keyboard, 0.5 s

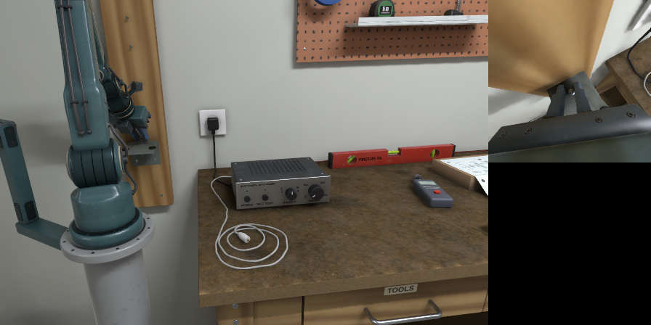R -319 269 1002, 10 77 63, 99 0 -16, 19. Camera 1271, -1 34 94, 100 3 0

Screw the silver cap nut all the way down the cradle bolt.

> d1 q25 j1
